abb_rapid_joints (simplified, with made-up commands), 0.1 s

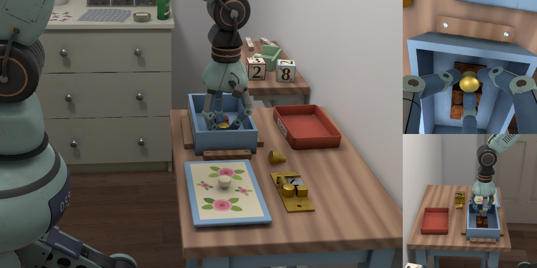R joints -10 9 119 -4 41 -153, 377 68 47, 1 0 -100, -97 25 -1, 26, tips 0 -22 146, 18 9 146, -19 11 146. Torso joints 149. Base. Camera 346 -911 541, -1 88 -47, 100 3 2
MoveAbsJ [-10.2,8.7,119.1,-3.6,40.7,-152.7], v10, fine, tool0;
g_MoveTo 26.1;
Set_thumb [0.0,-21.7,146.0];
Set_index [18.1,8.8,146.5];
Set_middle [-18.6,10.5,146.2];
Set_torso [149.3];
Set_base [0.0,0.0,0.0];

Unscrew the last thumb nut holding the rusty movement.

MoveAbsJ [-10.2,8.8,118.9,-3.6,41.0,-126.6], v10, fine, tool0;
g_MoveTo 27.9;
Set_thumb [0.0,-22.9,146.0];
Set_index [17.7,9.3,146.2];
Set_middle [-19.4,10.8,146.2];
Set_base [-0.1,-0.1,0.0];
